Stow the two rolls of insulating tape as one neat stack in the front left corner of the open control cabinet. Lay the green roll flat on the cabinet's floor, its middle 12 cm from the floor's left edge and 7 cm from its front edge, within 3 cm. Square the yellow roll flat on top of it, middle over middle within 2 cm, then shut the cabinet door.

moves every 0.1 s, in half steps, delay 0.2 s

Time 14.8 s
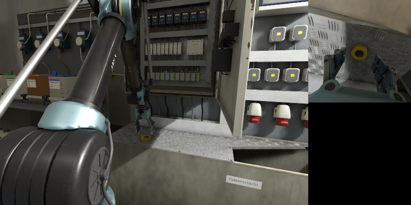C511 R487598516509597523407500537088

R501538508
R499524506
R500510502
hold
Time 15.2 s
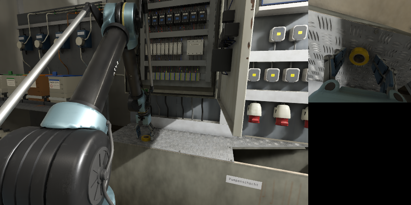C511 R488608519509597523407500537088

hold
hold
R498498500500500500460
hold
hold
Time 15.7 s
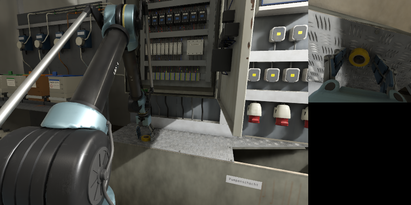C511 R488608519509597523407500537088

hold
hold
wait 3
R497480492
R493458483
